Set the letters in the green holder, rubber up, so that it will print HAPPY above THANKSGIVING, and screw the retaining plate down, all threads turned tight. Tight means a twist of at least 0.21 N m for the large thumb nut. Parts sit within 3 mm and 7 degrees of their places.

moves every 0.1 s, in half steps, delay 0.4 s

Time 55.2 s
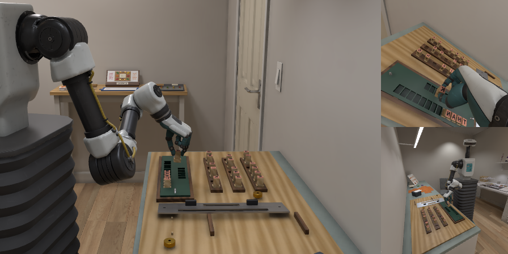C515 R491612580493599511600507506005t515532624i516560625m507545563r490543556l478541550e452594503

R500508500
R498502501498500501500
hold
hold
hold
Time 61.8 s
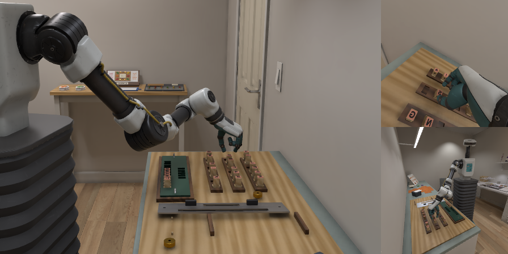C515 R539618609499598521600500505014t515526625i515567626m507544574r490540566l479540559e471579529

R497532499
R495538498
R497526499
R497514499
hold
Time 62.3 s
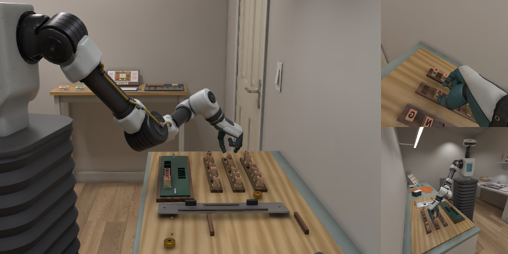C515 R539621609499598520600500505014t515526625i515567626m507544574r490540566l479540559e471579529

hold
Rt500506500i500494500
hold
Rt500505500i501494500
Rt500505500i501494500
Rt500503499i500496499
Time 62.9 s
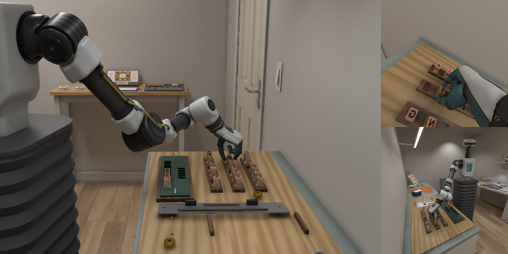C515 R539625609499598521600500505014t515526625i515567626m507544574r490540566l479540559e470580530

Rt500507497i501492497m500500499r500500499l500500499
Rt501512496i502488496m500500497r500500497l500500497
Rt501514496i502488496
R497494499i502488496m500500497r500500497
R497484499m500500497r500500497l501501498
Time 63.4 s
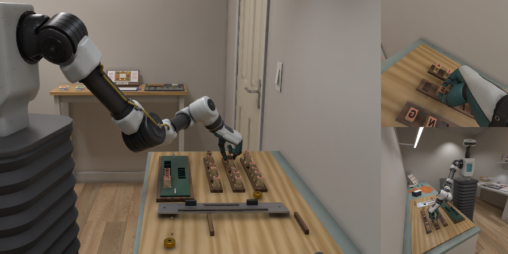C515 R539625609499598521600500505006t515531625i515561626m507544574r490540566l479540559e470580530

R497468497m500500497l501501498
R491444493m500500497r500500497l501501498
R478430490m500500497l500500498
R448442474496500502500m500500497r500501497l500500498
R420464458495500504500
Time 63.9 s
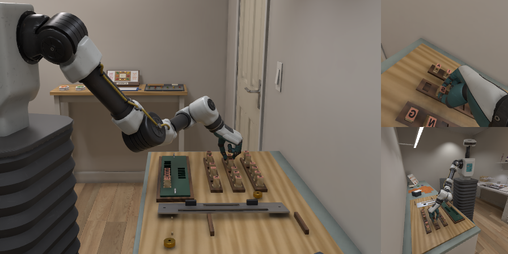C515 R539624609499598520600500505004t515532624i516560626m507544570r490540561l479540555e470580529

R399484445493498505500t502513496m500500497l500501498
R392492443493498505500r499501499
R392498443493498505500
R393500445493500505500m500501499r500501499
R393500445493500505500
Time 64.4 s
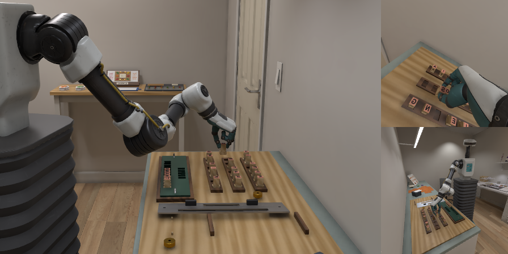C515 R531613605498598519600501505004t515532624i516560626m507544566r490541558l479541552e471582523

R391500446493500505500
R393504445492498506500
R403510449488498507500
R431524464482500510500
R464532480481500512500
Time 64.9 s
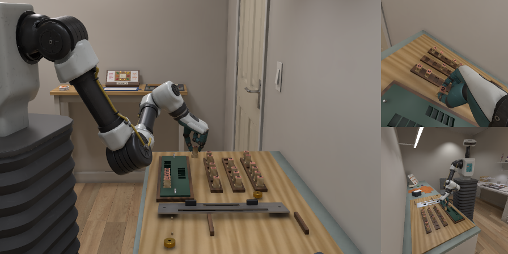C515 R505612591495599514600504505005t516532624i516560626m507545563r490542556l478542551e460590510

R486530493485500511500
R497520499490498506500
R498510501
R497502499496500502500
hold
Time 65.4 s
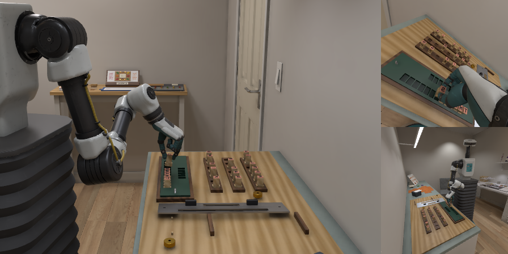C515 R485617580487599503599512505005t516532624i516560626m507545563r490542556l478542551e444596506

hold
R498498501
hold
hold
hold
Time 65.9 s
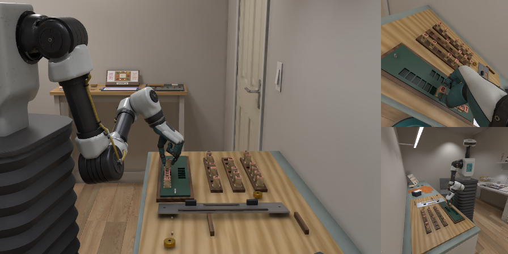C515 R485619580485599499599515505005t516532624i516560626m507545563r490542556l478542551e444596507

hold
hold
R497498503
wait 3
R497502493501502497500
R497506488500502496500
R495508489500502496500
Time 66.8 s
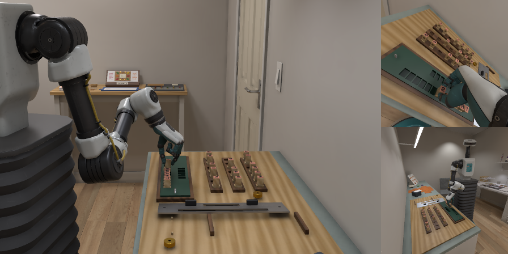C515 R485619580485599499599515505005t516532624i516560626m507545563r490542556l478542551e444596508

R498506494
R500504500
R502502504
R502500506
R502498506502500499500
R497500499512502493500
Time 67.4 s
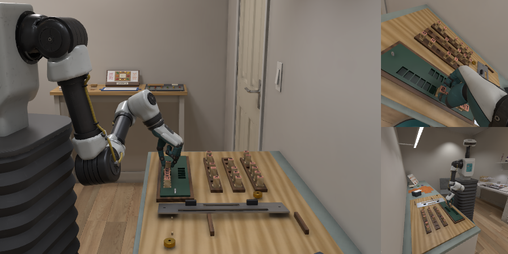C515 R485621578487599499599513504005t516532624i516560626m507545563r490542556l478542551e443596505

R492502490522502484500
R488506486527502482500
R488506486527502482500
R491510489521502487500
R493512494512500493500
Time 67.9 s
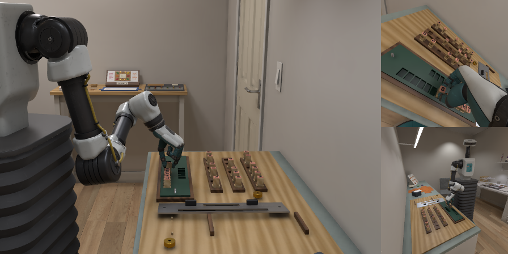C515 R486622579490599504599510503005t516532624i516560626m507545563r490542556l478542551e441597502

R496508500
hold
R498500501
Rt503513496r499501499
hold
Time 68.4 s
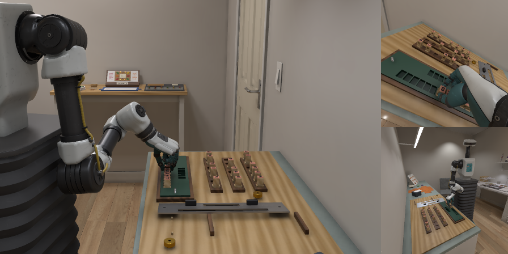C515 R484624577501598520600498503005t516533624i516560626m507545563r490542556l478542551e434597492

Rt501506498i501494498
Rt499500500i499500500r501499500
Rt500498500i500502500
Rt500496500i500504500
R499490503t500495500i500506500m500500502r500499502l500499501
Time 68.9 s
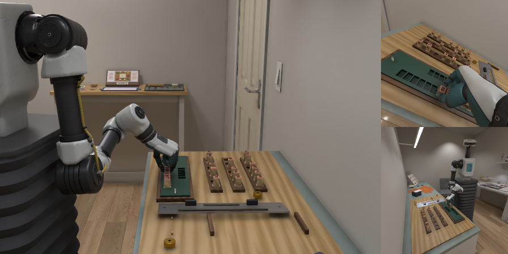C515 R484625577501598521600498503005t516532624i516560625m507545563r490543556l478542551e434597491

R499476503t499496500m500497504r500499503l501497503
R512464504497500499500m499498508r499499507l500498505
R536456504493500499500m499499507
R568462506487500499500m500501505l500500502
R594476508480500500500m500501503r500500502l501500502
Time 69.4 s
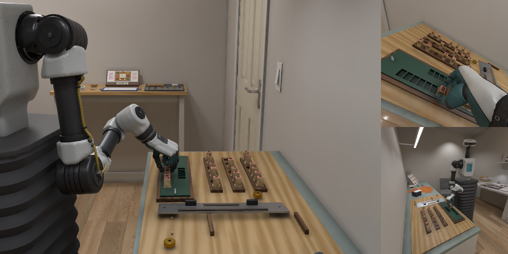C515 R484624577501598520600498503013t516527624i516566626m507545564r491541557l478541552e435597492

R612490510476500499500r500500502
R619496509474500500500m500500502r500500502l500500502
R619496509476500499500r500500502l500500502
R618494507476500499500
R616494508476498499500
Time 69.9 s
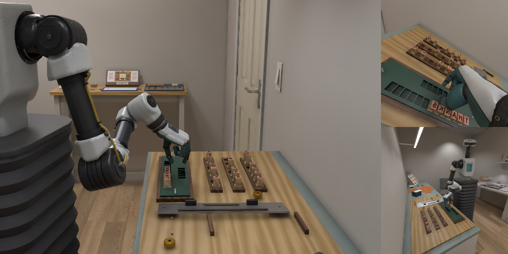C515 R496617577501599513600498504014t515526624i516568626m506543572r490540563l478539556e451594496

R618496507476498499500
R616496508476500499500
R618496507475500497500
R605498508477498497500
R587498507481498497500
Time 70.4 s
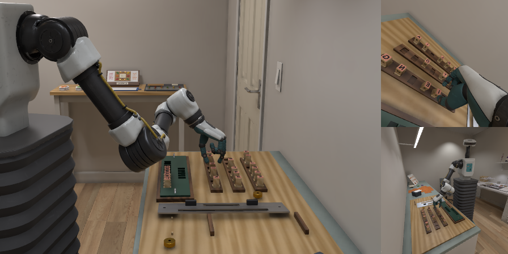C515 R528617578500599490600500505014t515526624i516568626m507543574r490540566l478539559e475581509

R561500505488498496500
R538502504492500497500
R518502501
hold
hold
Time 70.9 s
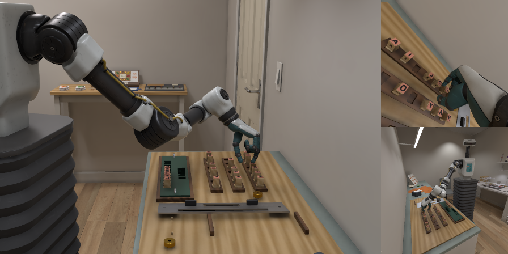C515 R554617579500596472600501505015t515526624i516568626m507543574r490540566l478539559e479573529

hold
hold
hold
hold
hold
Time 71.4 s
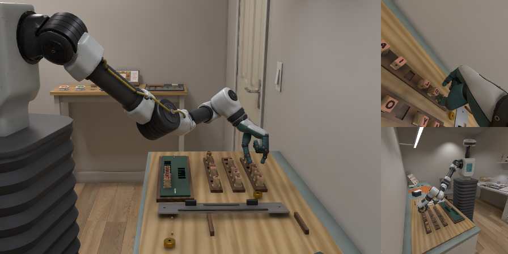C515 R558618579501595469600500504015t515526624i516568626m507543574r490540566l478539559e479571532

R497496497
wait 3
R497514497
R497530497
R495538498
R496526500500498500500t500505500i500494500
R496514500
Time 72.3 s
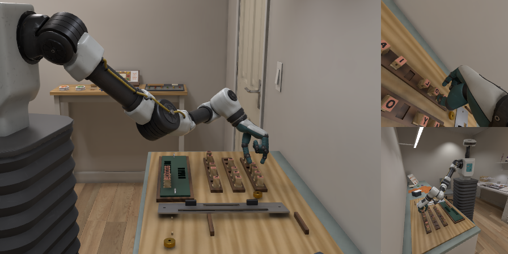C515 R558618579502595469600500505015t515526624i516568626m507543574r490540566l478539559e479571531

Rt500505500i500494500
Rt500504500i500493500
Rt500504500i501493500
Rt500503499i501495498
R497496499t501508497i502492496m500500498r500500498l500500499
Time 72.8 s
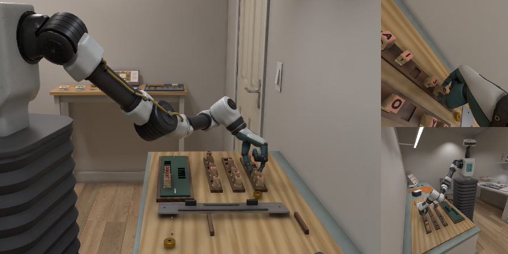C515 R558625579501595469600500505008t515530624i516563626m507543574r490540566l478539559e478572533

Rt501513496i502488495m500500497r500500497l501500497
R497494499t501514496m500500497r500500497
R497482499m500500497r500500497l501501497
R497466499m500500497r500500497
R490442502500494500500t502512496m500500497r500500497l500501498
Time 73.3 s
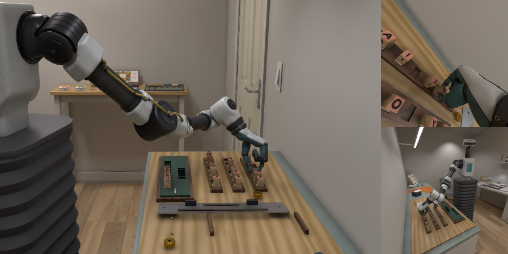C515 R558625579501595469600500505005t515531624i516560625m507543572r490540564l479539558e477572533

R476428506501482502500m500500497r500500497l500500498
R454440515502456504500
R431464527502434506500m500500497r500501497l500501498
R416486533502420506500
R411494535503416507500m500500497l500501498
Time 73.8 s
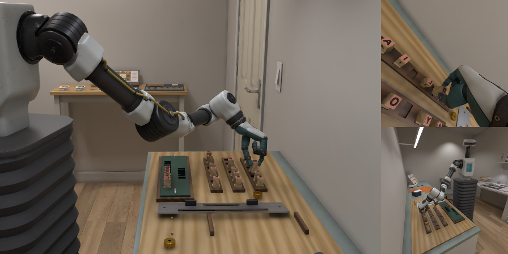C515 R556616580503595469599500510004t515532624i516560625m507544568r490540560l479540554e479572529

R411498535501414508500m500501498r500501499l500501499
R411498537499414509500
R413498536499414509500
R412498539499412509500m500501499r499501499
R413498536499414507500
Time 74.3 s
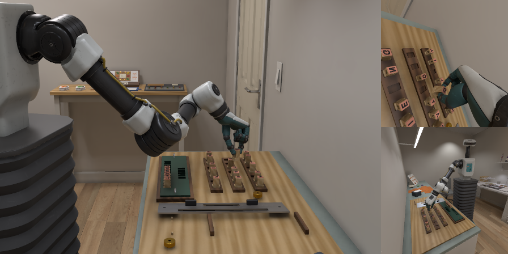C515 R538612588516596477574504567005t515532624i516560625m507544564r490541557l478541551e481576509

R414498538497414508500
R413498536496414506500
R417498535496412506500
R424498514500412506500
R431496496505412507500
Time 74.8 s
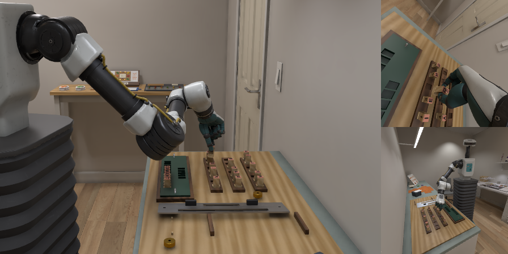C515 R518612597523597489511509599005t515532624i516560625m507545563r490543556l478542551e483575503

R441498473508412508500
R446498460508410510500
R452498453509410511500
R453496455508412514500
R454498456506412515500
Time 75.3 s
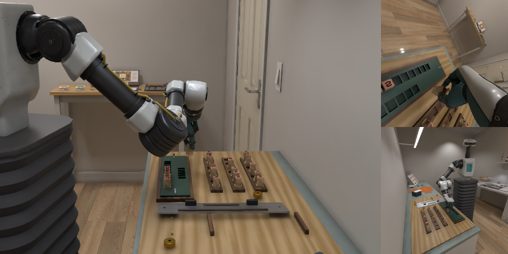C515 R500612600521598506441508580005t515532624i516560625m507545563r489543556l478542551e487571502

R454500458504414516500
R464514465496428517500
R475526476488448518500
R486532486484470518500
R493528494486486512500
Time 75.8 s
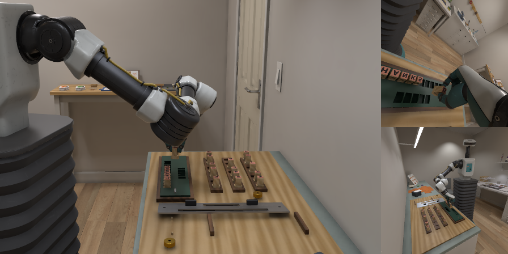C515 R488612589501598521402497519005t515532624i516560625m507545563r489543556l478542551e492565502

R499516498490496506500
hold
hold
hold
hold
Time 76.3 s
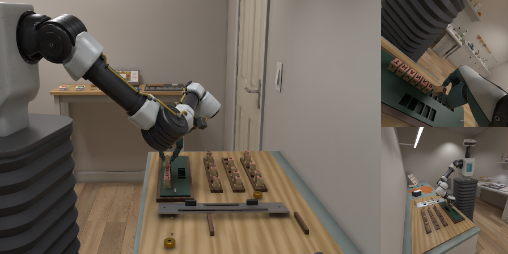C515 R484619585485598511401486494005t515532624i516560625m507545563r489543556l478542551e485572512

hold
hold
hold
R498498501
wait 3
R500502496498502501500
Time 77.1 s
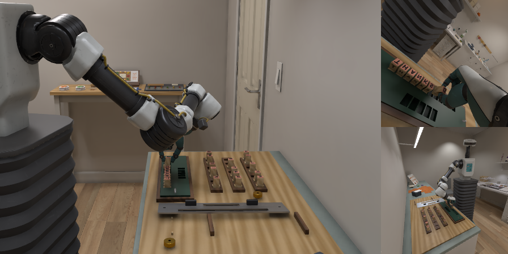C515 R484619585485598510401485495005t515532624i516560625m507545563r489543556l478542551e484572514

R501506491
R501508491498502501500
R498506496
R498504501
R499502503
R502500504
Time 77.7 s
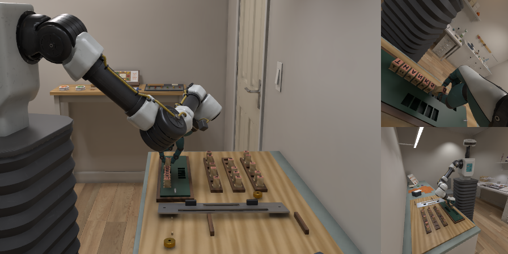C515 R484620585484598509401484496005t515532624i516560625m507545563r489543556l478542551e484573513

R503498503502500499500
R499500498512502493500
R494502490524504486500
R489504483529504481500
R489506483527502482500
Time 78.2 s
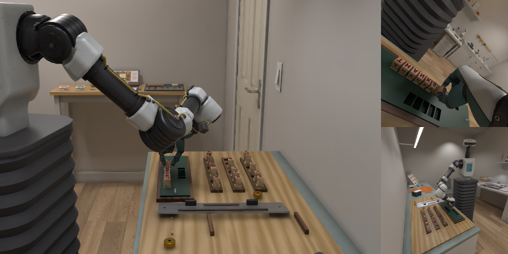C515 R485622585484598509401484496005t515532624i516560625m507545563r489543556l478542551e483573514

R491508489519500488500
R493512494510500494500
R495508498506500498500
hold
hold
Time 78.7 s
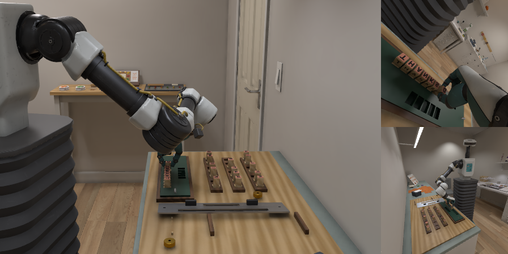C515 R484623583496596527400497497005t516532624i516560625m507545563r489543556l478542551e488569499

hold
R498500501t501506498i501494498
Rt501500500i500499500
R498498501t500498500i500502500
R498494501t500496500i500504500
R498484501t500496500i500504500
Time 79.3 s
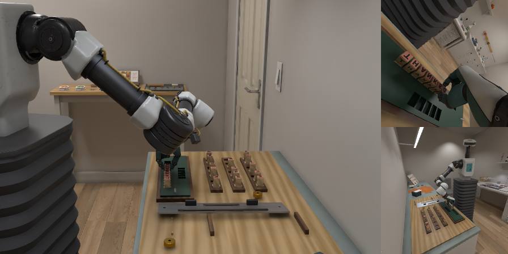C515 R484625583497595530400498496005t516532624i516560625m507545563r489543556l478542551e488569497

R498472501499502498500i500505500m500500501r500500501l500500501
R502462504500518496500t500499500i499503500m500499505r500500503l501498503
R504458509501538493500m500498507r500499503l500499503
R505468517499562487500m500498508r500498506l501498505
R506484524498576486500m500499504l500499503
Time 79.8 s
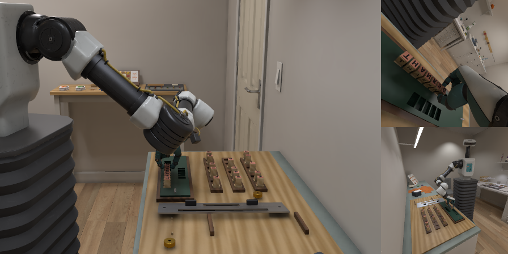C515 R484623583498595530400499496012t516527624i516565626m507545563r489543556l478542551e489567497

R507494527496584484500m500499503r500500504l500500503
R510496528496586486500m499500502r500500502l500500502
R517498521494586492500r500500502
R525498513494586496500m500501502l501500501
R536498502495584504500r500500502l501500501
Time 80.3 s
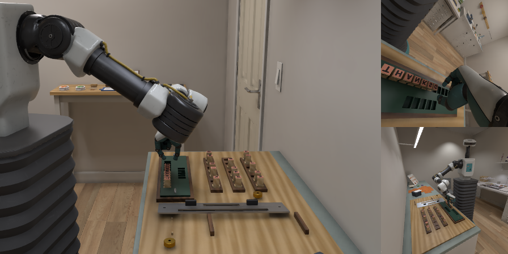C515 R486617586518595525408508539013t516527624i515567626m507543571r490540563l478539557e493561489

R541498494498582510500
R543498489500582511500
R542496487502582510500
R542498487503582512500
R542498487505582511500
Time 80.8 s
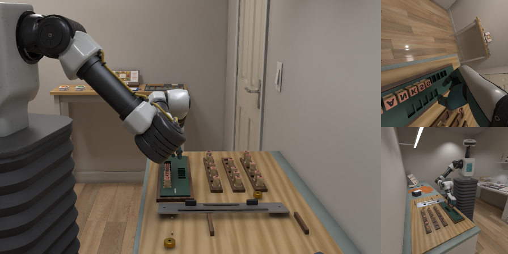C515 R493617588530595501455513589013t516527624i515567626m507543574r490541566l479540559e484572488

R542498487506582510500
R542496487509582507500
R541496485509580507500
R541496485511582506500
R541496485512582504500
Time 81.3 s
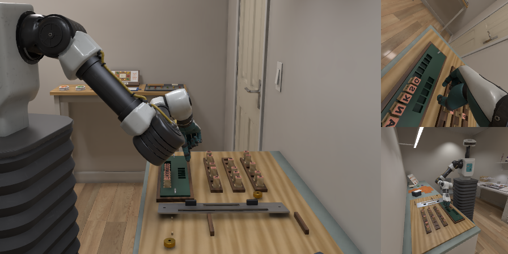C515 R503617584516598487521509597013t516527624i515567626m507543574r490541566l479539559e482573487

R541498485512582502500
R541498483512580502500
R539498484511578500500
R533498486510566498500
R524498490507552497500
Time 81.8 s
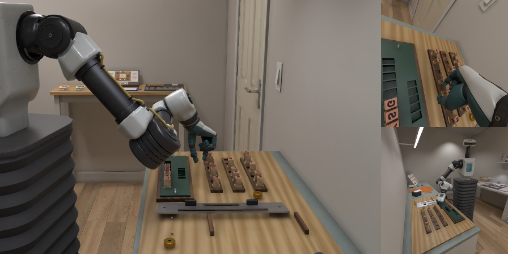C515 R513617581503599490573505568013t516527624i515567626m507543574r490541566l479539559e480576489

R515500494506536498500
R507502497504522498500
R503502497500510500500
R500498500
hold
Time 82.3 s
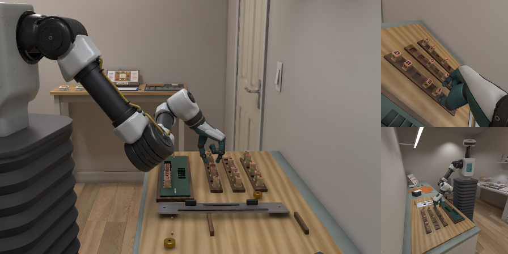C515 R522617577499600499599501515013t516527624i515567626m507543574r490541566l479539559e476580496

hold
hold
R498516501
R498532501
R498538501
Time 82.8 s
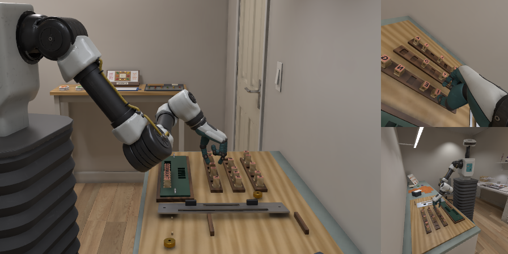C515 R523617577499600500600501505013t516527624i515567626m507543574r490541566l479539559e475581499

R498528501
R498514501
hold
hold
Rt499503501i500495500
hold
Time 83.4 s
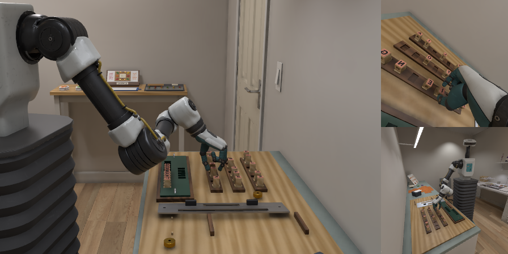C515 R523624577499600500600501505013t516527624i515567626m507543574r490541566l479539559e472584499

Rt499504500i500494500
Rt500505500i500494500
Rt500505500i500494500
Rt501503499i501496499
Rt501507498i501492497m500500498r500500498l500500499
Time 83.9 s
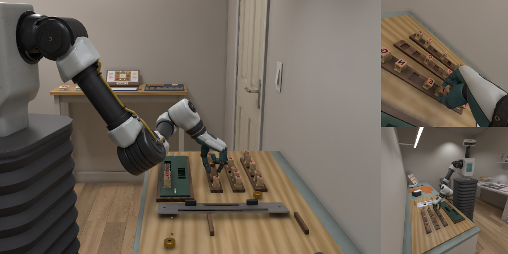C515 R523625577499600500600501505008t515530625i515562626m507543574r490541566l479539559e472584499

Rt501512496i502488495m500500497r500500497l500500497
R498496501t501514496i502488496m500500497l501500497
R498486501t501515496i502487496m500500497r500500497
R498472501m500500497r500500497l501501498
R494454502m500500497l500500498
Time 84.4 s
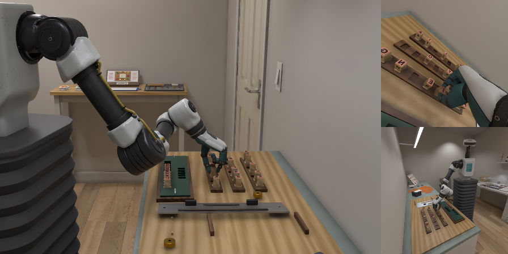C515 R523625577499600500600501505005t515531625i516559625m507543572r490541565l478540558e472584499

R487440505t501513496m500500497r500500497l500500498
R459442517498500501500m500500497l500500498
R429456527494500502500
R407476537492498506500t502513496m500500497r500501497l500501498
R398488540492498506500
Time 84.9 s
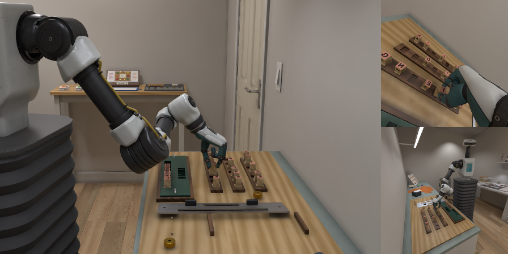C515 R522617577500600500600500505005t515532624i516560626m507544568r490540561l479540554e474582499

R396498541492498506500
R399502538489498505500m500501498r500501499l500501499
R404508535486498508500
R415516531484498509500
R443524519485500511500r500501499
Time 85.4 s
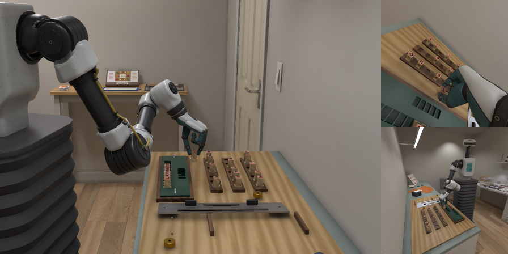C515 R504612585496600495600504506005t515532624i516560626m507544564r490541557l478541552e461590511

R473528507485500511500
R496524500488502507500
R501516497492502506500
R499506498
R497500499
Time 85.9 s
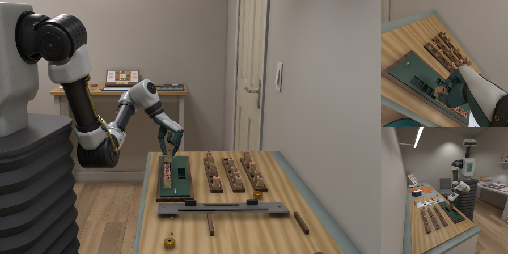C515 R485617591489598482599512506005t515532624i516560626m507545563r490543556l478542551e438593528

hold
hold
hold
R498502490499500498500
R498506486501502497500
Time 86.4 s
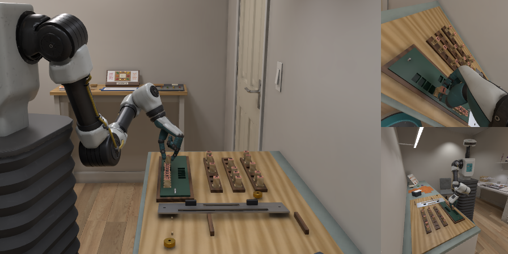C515 R485619591486597479599515505005t515532624i516560626m507545563r490543556l478542551e439593529

R498508486
R498504494
R499502498
R501502502
R502500504
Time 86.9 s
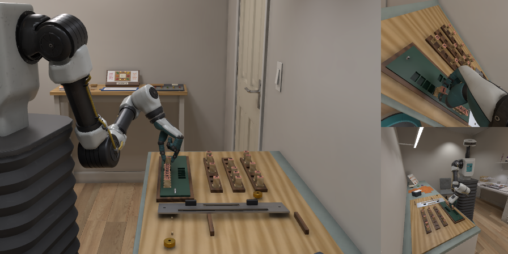C515 R485620590487597479599514504005t515532624i516560626m507545563r490543556l478542551e439593527

R502498506501500497500
R497500499511500491500
R492502490522502484500
R489504483527502482500
R489502483528502484500
